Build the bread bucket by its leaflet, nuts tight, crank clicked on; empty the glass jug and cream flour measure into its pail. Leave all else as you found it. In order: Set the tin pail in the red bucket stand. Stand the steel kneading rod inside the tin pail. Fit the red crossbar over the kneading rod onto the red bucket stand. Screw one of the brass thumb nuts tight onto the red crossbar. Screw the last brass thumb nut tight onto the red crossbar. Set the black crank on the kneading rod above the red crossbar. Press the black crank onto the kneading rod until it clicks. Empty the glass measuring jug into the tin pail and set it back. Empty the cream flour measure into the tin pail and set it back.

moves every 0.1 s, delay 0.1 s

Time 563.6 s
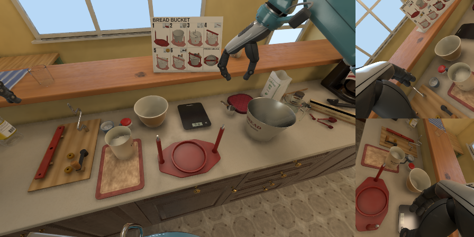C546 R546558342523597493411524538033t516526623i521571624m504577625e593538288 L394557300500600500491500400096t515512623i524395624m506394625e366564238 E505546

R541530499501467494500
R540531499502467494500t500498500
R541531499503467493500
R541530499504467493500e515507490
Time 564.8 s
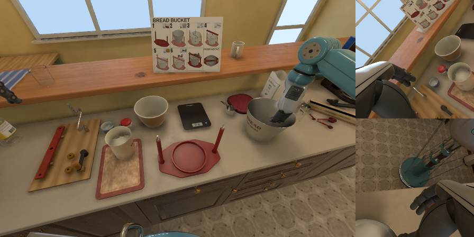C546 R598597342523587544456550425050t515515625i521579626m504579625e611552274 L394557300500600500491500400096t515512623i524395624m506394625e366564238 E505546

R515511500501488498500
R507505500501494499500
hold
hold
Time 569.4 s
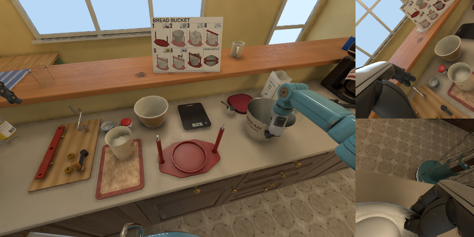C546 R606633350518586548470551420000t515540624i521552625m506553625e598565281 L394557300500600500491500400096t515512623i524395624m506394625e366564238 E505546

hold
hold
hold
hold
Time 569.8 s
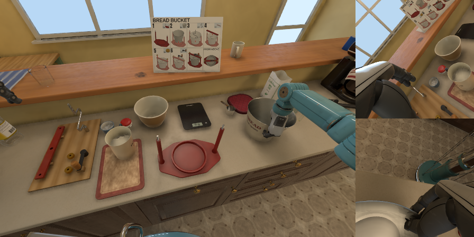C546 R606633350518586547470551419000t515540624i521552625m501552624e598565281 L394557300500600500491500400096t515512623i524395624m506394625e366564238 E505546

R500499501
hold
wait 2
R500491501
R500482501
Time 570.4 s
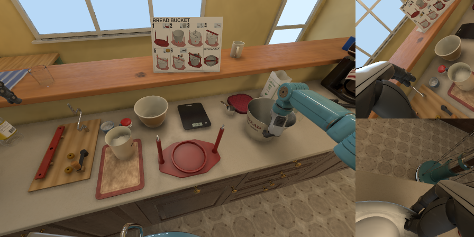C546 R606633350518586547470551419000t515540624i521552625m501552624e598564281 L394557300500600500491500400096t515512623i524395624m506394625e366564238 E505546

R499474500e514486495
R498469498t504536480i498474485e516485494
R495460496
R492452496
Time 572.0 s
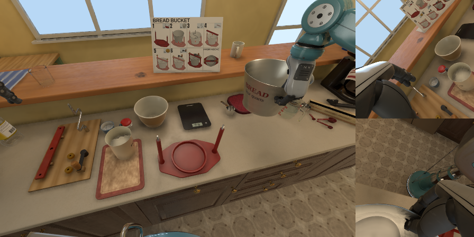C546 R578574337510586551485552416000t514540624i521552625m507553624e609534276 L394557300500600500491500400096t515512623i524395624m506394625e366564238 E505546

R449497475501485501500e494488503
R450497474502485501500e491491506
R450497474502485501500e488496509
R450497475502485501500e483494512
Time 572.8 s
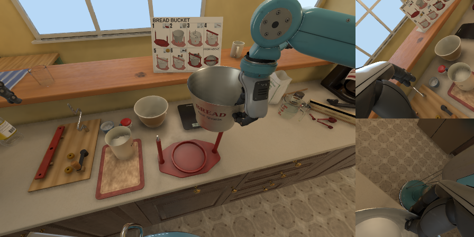C546 R539572317489586551519552417000t514540624i521552625m507553625e598528284 L394557300500600500491500400096t515512623i524395624m506394625e366564238 E505546

R465497482501489501500
R475498487501493501500t506536480i498475486m498488494e485494506
R487498493
R496498497502499501500
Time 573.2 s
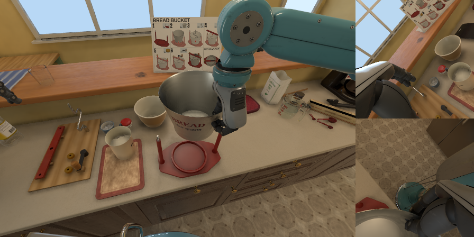C546 R522571309481585548532552421000t514540624i521552625m505554625e587526289 L394557300500600500492500400096t515512623i524395624m506394625e366564238 E505546

hold
R501499500
hold
R500504501
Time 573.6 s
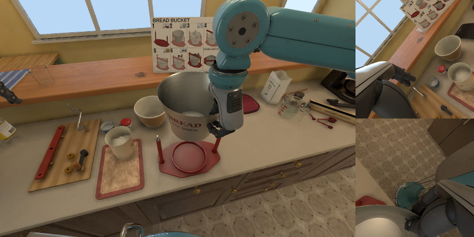C546 R522571309480585549532553421000t514540624i521552625m503553625e587526289 L394557300500600500491500400096t515512623i524395624m506394625e366564238 E505546

R500512502502502501500
R500520503501503501500
R500525503501503501500
R500529503
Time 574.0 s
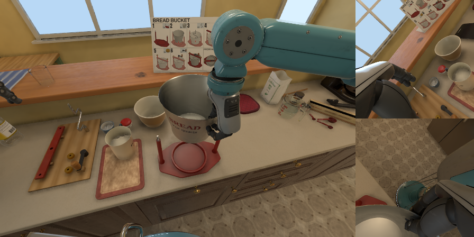C546 R522578310481585549530552420000t514540624i521552625m503553625e587531289 L394557300500600500491500400096t515512623i524395624m506394625e366564238 E505546

R500533501501501501500
R500537500
R500540500e500519501
R500541500e498519501
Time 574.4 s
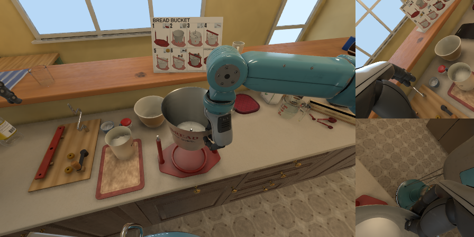C546 R522593311482585549529552420000t514540624i521552625m503553625e588539290 L394557300500600500491500400096t515512623i524395624m506394625e366564238 E505546

R500541499e499522500
R500540499e497521500
R500540499
R500536499
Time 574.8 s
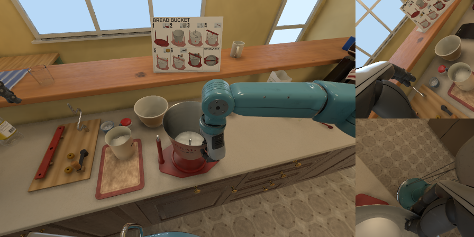C546 R522608311482585549529552420000t514540624i521552625m503553625e587546290 L394557300500600500492500400096t515512623i524395624m506394625e366564238 E505546

R500529499
R500521500
R500516500
R500513499m502487493
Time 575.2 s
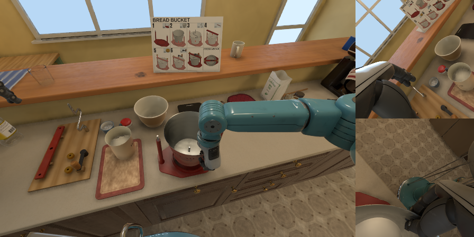C546 R522623311482585549529552420000t514540624i521552625m503553625e586554290 L394557300500600500491500400096t515512623i524395624m506394625e366564238 E505546

R500512499
R500512500
R500512500
R500509499
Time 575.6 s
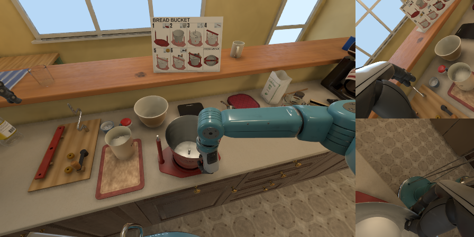C546 R522628311482585549529552420000t515540624i521552625m501552624e586557290 L394557300500600500491500400096t515512623i524395624m506394625e366564238 E505546

hold
hold
R500500502
hold
R500501502500501499500t503528486i499480490m504489494
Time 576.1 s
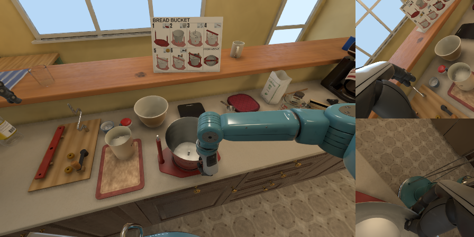C546 R522630310481585549529552420000t515540624i521552625m501553624e586558289 L394557300500600500491500400096t515512623i524395624m506394625e366564238 E505546

Rt501510496i500493497m501497498
R500499502t500499500i500501500m499500500
R500499502t500498500m498501500
Rt500498500i500501500m499502500
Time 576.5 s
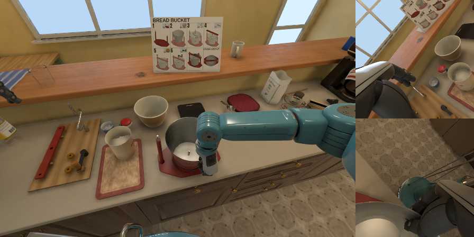C546 R522630310482586549529552419000t514538624i521554626m501553624e585558290 L394557300500600500491500400096t515512623i524395624m506394625e366564238 E505546

Rt500498500i500502500m499503500
Rt500495500i500506499m499506500
Rt501490500i500514499m500512500
Rt501485500i500519498m502518499
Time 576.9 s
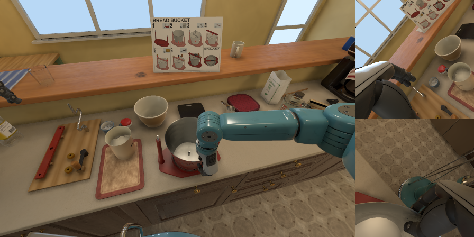C546 R522630311482585549529552420009t514535624i521558625m500559625e585558290 L394557300500600500491500400096t515512623i524395624m506394625e366564238 E505546

R500500500t501486500i500516499m502516500
Ri500508501m503509501
Rm502502501
Ri500499501
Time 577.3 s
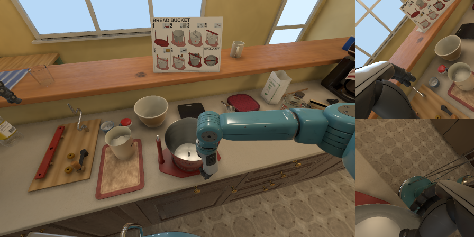C546 R522630311482585549529552420039t515521624i521575624m502575625e585558290 L394557300500600500491500400096t515512623i524395624m506394625e366564238 E505546

hold
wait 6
R500500499
hold
hold
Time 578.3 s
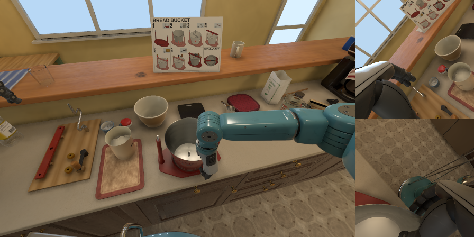C546 R522630310482585549529552420040t515519624i521575625m504574625e585558290 L394557300500600500491500400096t515512623i524395624m506394625e366564238 E505546

hold
R501491499 L499501503t500495501i500508501m500506500
R501479497 L498503506t500490501i500514501m500511500
R502467494 L497503507t500489501i500514501m500512500
R503460492 L498503507t500487500i500511500m500512500
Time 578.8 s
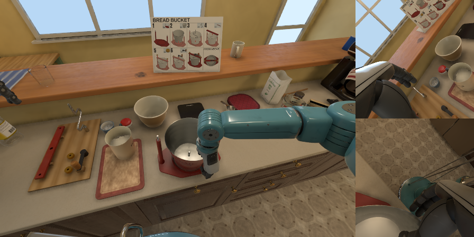C546 R522624309482585549529552420040t515519624i521575625m504574625e587554290 L394558302500600500492500400087t515505624i524405626m506401625e366563238 E505546

R504456492e508473500 L498503507t500488500i500511500m500512500
R504456493500501500500 L498503507t500488500i500511500m500512500
R507461495498508498500 L497504507t500487500i500511500m500512500
R509467499496516497500 L497503507t500488500i500512500m500512500
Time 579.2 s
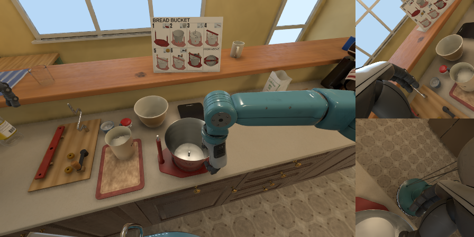C546 R524609307483585550528553420040t515519624i521575625m504574625e590546289 L393559304500600500491500400062t515493624i524417626m506414625e366563238 E505546

R513474503494524495500 L497503507t500489500i500511500m500512500
R515479507493530493500 L498503507t500491500i500506500m500505500
R517482508492532493500 L498503507t500498500i500503500m500505500
R517482508492533493500e501488499 L498503507t500497500m500503500
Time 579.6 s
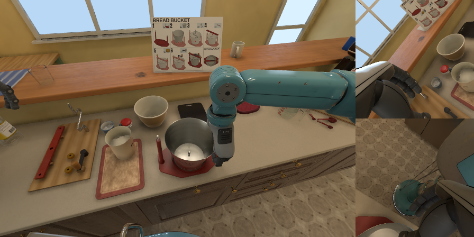C546 R530597307504589545504545411040t515519624i521575625m504574625e590540289 L392560307500600500491500400036t515480624i524430626m506427625e366563238 E505546

R517482508492533493500 Lt500499500i500502500m500502500
R517482509493533493500 Lt501489498i499506499m500505499
R518483510493533493500 L500500500t500499500i500501500m500501500
R519483510493533493500 Lt500499500i500499500
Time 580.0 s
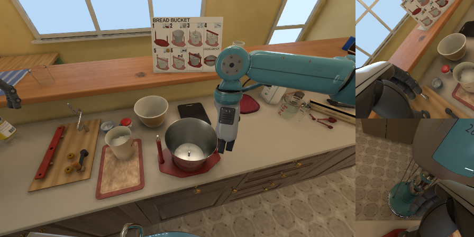C546 R539588310533592523461536415040t515519624i521575625m504574625e591535288 L391561309500600500491500400026t516474624i523433625m506431625e366562238 E505546

R519483510492532493500e503491498 Lt499503501e500501500
R519483510492532492500e503491497
R519483510493533492500e504493497
R520483510493533493500e505494497
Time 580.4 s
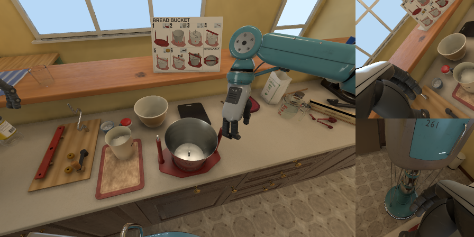C546 R547581313546588494429533438040t515519624i521575625m504574625e593532287 L391561309500600500491500400030t515476625i524431626m506431625e366562238 E505546

R521483510493533494500e507492495
R521483510492533496500
R522482510492533500500
R523482509493532504500
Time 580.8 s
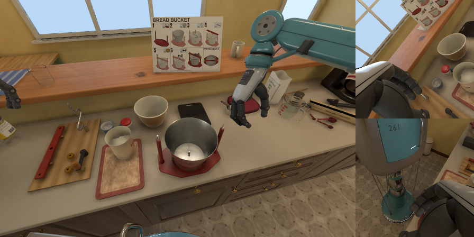C546 R556573316541583462409533474040t515519624i521575625m504574625e597530285 L391561309500600500491500400030t515476625i524431626m506431625e365562238 E505546

R524483508494532507500
R525483508495533508500
R525482508494533508500e525499479
R524482507494533508500e525498478
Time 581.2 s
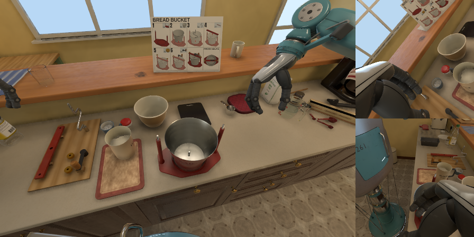C546 R564566319509581442404524517040t515519624i521575625m504574625e606531278 L391561309500600500491500400030t515476625i524431626m506431625e365562238 E505546

R524483507494532508500e524500477
R525484506494532508500
R525484505494533509500
R524483505495533509500
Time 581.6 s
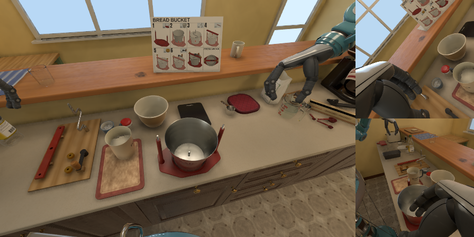C546 R573558321471574439420516558040t515519624i521575625m504574625e617532267 L391561309500600500491500400030t515476625i524431626m506431625e365562238 E505546

R524483504495533508500
R523483504494533508500
R523483504494533509500e520501462
R523483503495533509500e518499462
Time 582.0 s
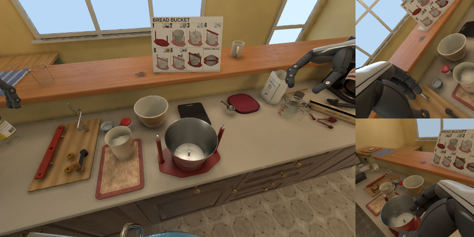C546 R581552324441566453449514585040t515519624i521575625m504574625e624533257 L391561309500600500491500400030t515476625i524431626m506431625e365562238 E505546

R523483502498533508500
R522484502501533507500
R521483501505533506500
R521483501508533505500
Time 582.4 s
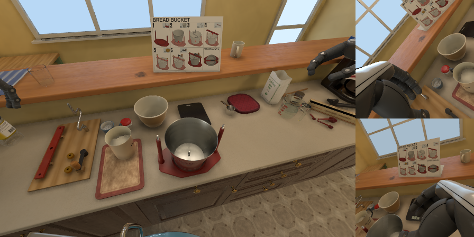C546 R589544326418556485492514599040t515519624i521575625m504574625e631534239 L391561309500600500491500400030t515476625i524431626m506431625e365562238 E505546

R520483501509533505500
R519483501509533505500
R518483502509533505500
R518483502509533505500
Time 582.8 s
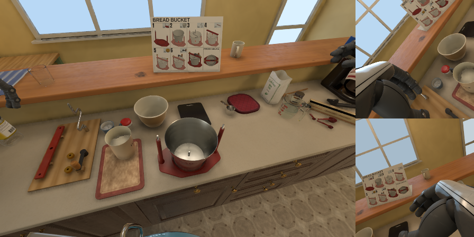C546 R599536329421548537544502590040t515519624i521574625m504574625e634540220 L391561309500600500491500400030t515476625i524431626m506431625e365562238 E505546

R517484502509533505500
R517484503510533505500
R517483504510533505500
R517483505510534505500
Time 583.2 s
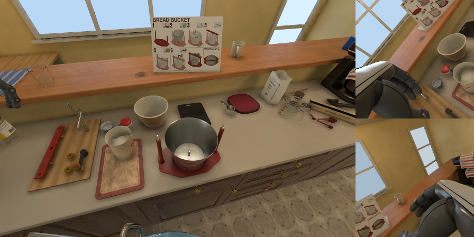C546 R606530331441538571576497565040t515519624i521574625m504574625e633542215 L391561309500600500492500400030t515476625i524431626m506431625e365562238 E505546

R517483505509534505500
R516483505509533505500
R514485505509530504500
R512488505507526503500e495484535
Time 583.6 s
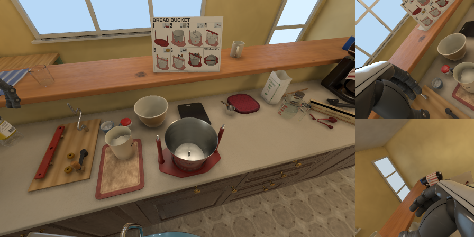C546 R614522333478523595597497523040t515519624i521574625m504574625e634538223 L391561309500600500492500400030t515476625i524431626m506431625e365562238 E505546

R509491505505520503500e495485529
R507494503503514502500
R504498502501508501500
hold
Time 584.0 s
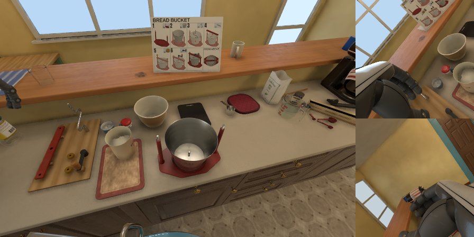C546 R619518335507514599600500493040t515519624i521574625m504574625e632533236 L391561309500600500491500400030t515476625i524431626m506431625e366562238 E505546

hold
R500501500500500500500
hold
hold
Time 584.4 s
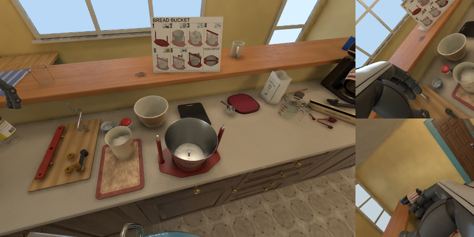C546 R619518335508514599600500491040t515519624i521574625m504574625e632533236 L391561309500600500491500400030t515476625i524431626m506431625e365562238 E505546

hold
L500501502500499499500
L499502504499498498500
L498504506499497497500e501502503
L498506509499496495500e502505505
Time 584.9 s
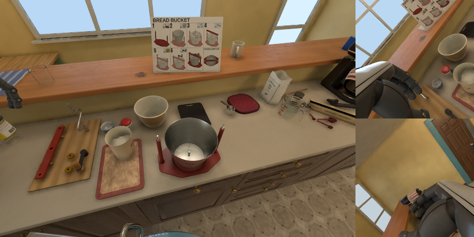C546 R619518335508514599600500492040t515519624i521574625m504574625e632533236 L391562310502600499493499400030t515476625i524431626m506431625e366562239 E505546

L498509513498495493500e502507506
L498511516498494492500e503506509
L498513518498493492500e504507510
L498515520497492491500e505508512
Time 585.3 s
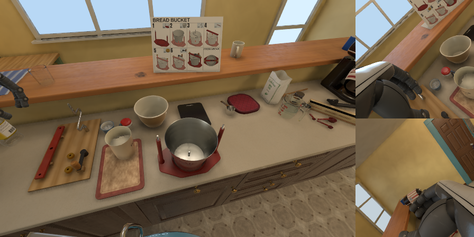C546 R619518335508514599600500491040t515519624i521574625m504574625e632533236 L391565316512599497501497400030t515476625i524431626m506431625e367565242 E505546

R500500500 L499518523496491491500e505508514
L500520526495490490500e506508517
L501522528495490491500e507507518
L503523529495489492500e507506519
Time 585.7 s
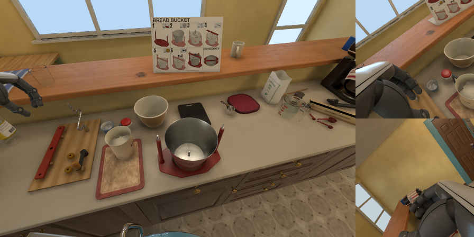C546 R619518335508514599600500491040t515519624i521574625m504574625e632533236 L391573325526596493513489401030t515476625i524431626m506431625e369567249 E505546

L504525530494489493500e508505520
L505526530493489494500e509504522
L506526531494489495500e509501523
L507527531494488497500e510501523
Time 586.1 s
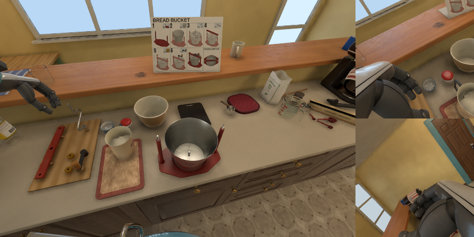C546 R619518335509514599600500491040t515519624i521574625m504574625e632533236 L393582336536593489525479405030t515476625i524431626m506431625e372569256 E505546

L505526531494488499500e510497524
L504524530494488501500e510493524
L502522529495488503500e510491524
L499519527496488506500e510490523
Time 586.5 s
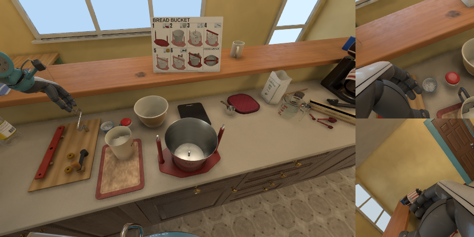C546 R619518335509514599600500491040t515519624i521574625m504574625e632533236 L395593349540590486540469413030t515476625i524431626m506431625e376567266 E505546

L495516526497488507500e510488522
L492512524498489508500e509485520
L488508522499489510500e509484519
L485504520499489511500e509483517
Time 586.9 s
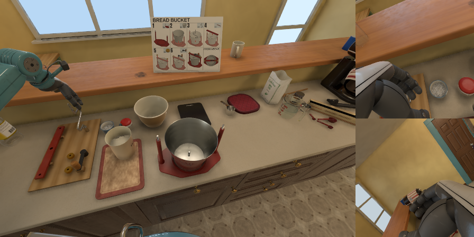C546 R619518335509514599600500491040t515519624i521574625m504574625e632533236 L393600361533594488558470424030t515476625i524431626m506431625e382561278 E505546

L482499518500489511500e509484515
L479495516502489511500e507484513
L478492514503490511500e506484511
L477490512503491511500e505484508
